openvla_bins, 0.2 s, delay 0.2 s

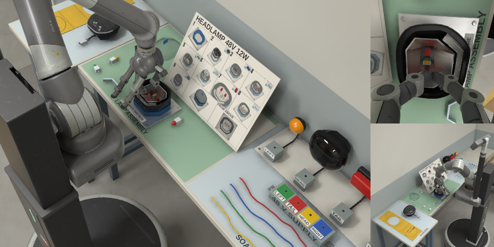R -130 -130 1720, -1 64 77, -80 46 -40, 0, tips 0 -14 176, 30 123 158, 0 9 178, -30 125 157. Camera 1322, 1 -64 -77

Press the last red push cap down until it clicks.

128 131 131 128 128 128 0 128 129 127 128 119 135 128 121 125 128 122 133
